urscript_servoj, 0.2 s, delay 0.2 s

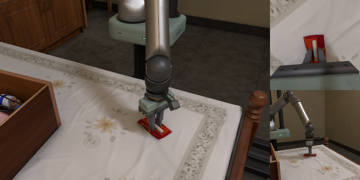R joints -37 57 -5 90 7 33 -33, 508 318 14, 0 0 -100, 88 -47 0, 20. Torso joints 291. Camera 1126 554 638, -72 -37 -59, -45 89 -1
servoj([-0.6526, 0.9889, -0.0799, 1.5793, 0.1255, 0.5770, -0.5830])
rq_move(209)
set_torso([0.291])

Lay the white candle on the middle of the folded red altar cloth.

servoj([-0.6552, 0.9197, -0.0838, 1.6019, 0.1172, 0.6235, -0.5771])
rq_move(181)
